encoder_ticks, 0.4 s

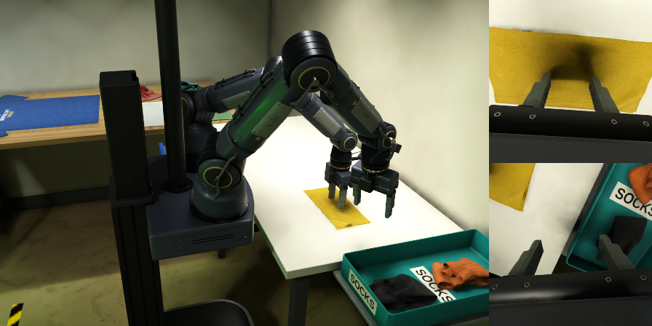R joints 25 26 19 110 -36 40 -13, 455 -269 962, 15 8 -98, 50 -87 0, 81. L joints -52 80 -49 83 46 47 -2, 494 -12 825, 0 0 -100, 3 -100 0, 55. Torso joints 567. Base. Camera -147 -1109 1568, 25 86 -44, 96 -28 1
2329,2339,2269,3298,1642,2504,1903,81,1454,2962,1492,2995,2568,2580,2022,55,567,0,0,2048

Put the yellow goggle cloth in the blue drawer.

2329,2339,2269,3298,1642,2504,1903,81,1464,2975,1501,2989,2573,2567,2020,55,567,0,0,2048
